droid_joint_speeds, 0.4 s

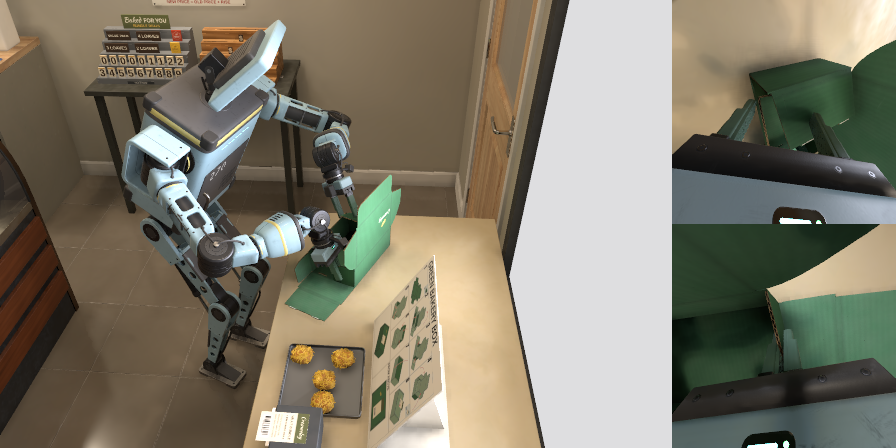R joints 92 32 -78 96 50 -81 65, 581 -147 34, 36 -1 -93, -4 -100 -1, 2. L joints 86 33 -70 117 44 -83 141, 516 76 98, 47 -23 -85, 78 -36 52, 76. Torso joints 404. Base. Camera 1144 -1343 1259, -34 71 -61, 91 41 -2

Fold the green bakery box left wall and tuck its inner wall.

[0.00, 0.00, 0.00, 0.00, 0.00, 0.00, 0.00, 1.00, 0.26, -0.27, -0.13, -0.60, 0.69, -0.29, -0.58, 0.18, 0.000, 0.000, 0.000, 0.000]
